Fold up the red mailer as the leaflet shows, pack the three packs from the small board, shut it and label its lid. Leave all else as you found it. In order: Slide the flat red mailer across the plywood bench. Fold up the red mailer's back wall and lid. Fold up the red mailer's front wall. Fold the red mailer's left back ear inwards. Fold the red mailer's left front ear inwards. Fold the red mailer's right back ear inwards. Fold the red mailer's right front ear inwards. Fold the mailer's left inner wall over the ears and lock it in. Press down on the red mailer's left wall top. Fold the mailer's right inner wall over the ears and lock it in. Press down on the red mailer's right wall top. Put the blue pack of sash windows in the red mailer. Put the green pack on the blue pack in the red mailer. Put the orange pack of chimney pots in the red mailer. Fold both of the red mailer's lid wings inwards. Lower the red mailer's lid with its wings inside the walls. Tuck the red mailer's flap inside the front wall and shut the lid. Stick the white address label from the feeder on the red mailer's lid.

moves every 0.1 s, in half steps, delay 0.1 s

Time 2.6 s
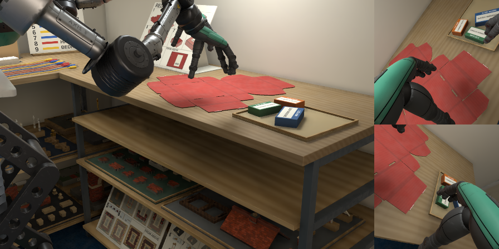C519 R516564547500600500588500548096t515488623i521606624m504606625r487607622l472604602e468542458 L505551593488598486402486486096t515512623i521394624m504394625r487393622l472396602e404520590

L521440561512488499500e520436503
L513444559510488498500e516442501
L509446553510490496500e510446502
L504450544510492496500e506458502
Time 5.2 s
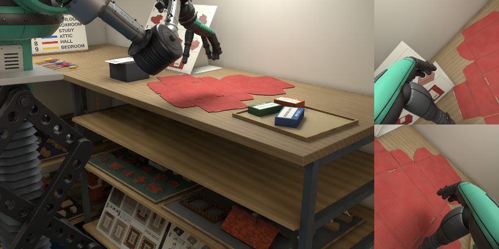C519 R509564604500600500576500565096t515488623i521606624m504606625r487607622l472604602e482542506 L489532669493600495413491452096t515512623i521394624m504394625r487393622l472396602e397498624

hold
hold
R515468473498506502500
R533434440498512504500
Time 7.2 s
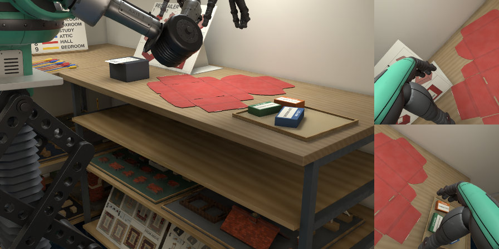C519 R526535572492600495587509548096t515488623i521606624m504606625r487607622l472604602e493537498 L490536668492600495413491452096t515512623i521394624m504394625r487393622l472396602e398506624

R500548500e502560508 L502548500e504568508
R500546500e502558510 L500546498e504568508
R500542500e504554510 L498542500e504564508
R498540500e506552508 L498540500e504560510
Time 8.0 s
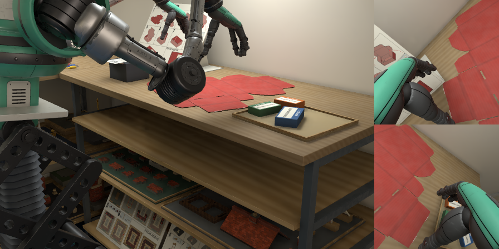C519 R526555572492600495587510548096t515488623i521606624m504606625r487607622l472604602e496560500 L490557668492600495413490452096t515512623i521394624m504394625r487393622l472396602e399534628

R500534498e531528485 L498534500e508562508
R498524498e530526493 L500522498e512558509
R498508498502500500500e522516499 L498506498500500498500e510540504
L498496498e506516500
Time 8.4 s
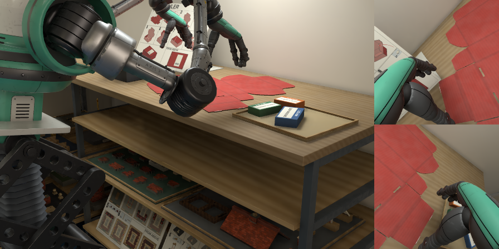C519 R526563572492600495587509548096t515488623i521606624m504606625r487607622l472604602e502566498 L490564668492600495413491452096t515512623i521394624m504394625r487393622l472396602e401547630

hold
hold
hold
R504508500 L504510500504500502500
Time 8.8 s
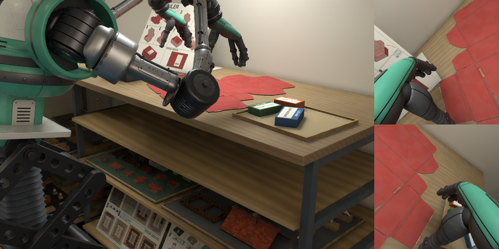C519 R526562572492600496587509548096t515488623i521606624m504606625r487607622l472604602e503567498 L489563668493600495413492452096t515512623i521394624m504394625r487393622l472396602e401549630

R514536501500494500500e505502470 L516536495517496511500
R524566501500488500500e504508452 L529564489529492519500
R528582499500486500500e496518454 L535578486533490522500
R528584501500488500500 L533582490531492520500
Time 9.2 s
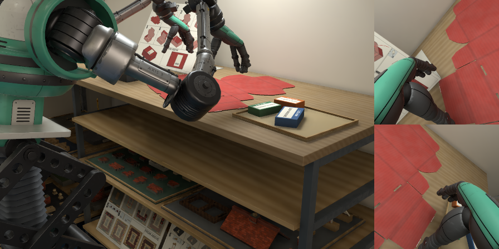C519 R528569572493600495585509552096t515488623i521606624m504606625r487607622l472604602e504568492 L492571667485599506415491448096t515512623i521394624m504394625r487393622l472396602e404551628

R524586505 L526586497521494513500
R518584507 L520584503
R510566504502498498500 L512566503
R504544500 L504544500502500500500
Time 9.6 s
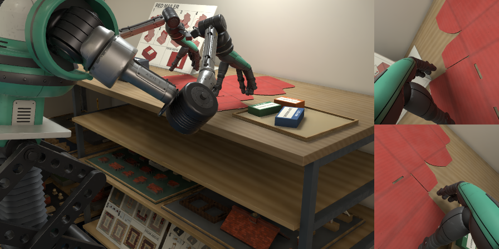C519 R534587573492600494582510556096t515488623i521606624m504606625r487607622l472604602e501573487 L498588667475595520418491443096t515512623i521394624m504394625r487393622l472396602e409555623

R500522498500500500500 L500520500
L498510500
hold
hold
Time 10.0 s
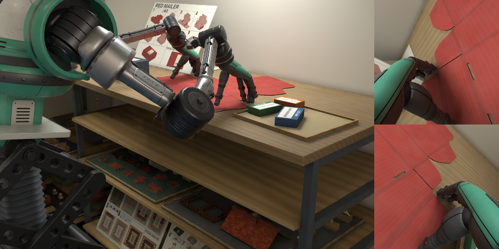C519 R534592573494600495582507557096t515488623i521606624m504607625r487607622l472604602e500575485 L498593667476595522418492443096t515512623i520393624m504394625r487393622l472396602e409557622

R490510492 L477508487
R479510481498498504500m499499501 L453508472498498502500
R473508475498496504500m499496502 L436506461498496504500i502503501
R473506471m499492503 L430506455498494504500i502504502
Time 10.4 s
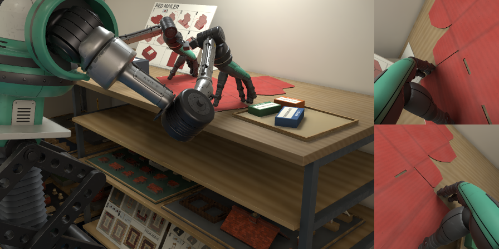C519 R533592572495600496581507558096t515488623i521606624m504613623r487607622l472604602e499575482 L494593664477595522418493443096t515512623i520391623m504392625r487393622l472396602e404561624

R473508471496496504500m500490503 L428506450i502505502e435524515
R475508471496496504500m500490502 L428506450496496504500i501506502m500502500
R475508471496496506500m500489502 L428506450496496506500i501506502
R475508471496496506500m500489502 L430506449496494506500
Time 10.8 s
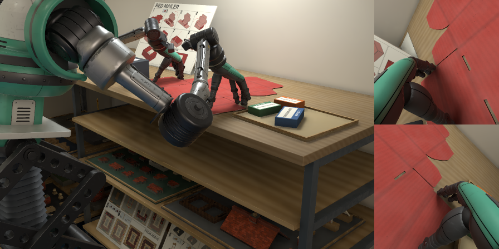C519 R528592566496600496580506560096t515488623i521606624m504611625r487607622l472604602e498576476 L480593654477595521420494440096t515512623i521393624m504394625r487393622l472396602e389567627

R475510473496496504500m500489502 L430506449m500499500
R473510473496496504500m500489502 L430508449498496506500i501503501
R473510475496496506500 L431508447498494506500
R473510475496496506500 L433508447496494506500i501502501
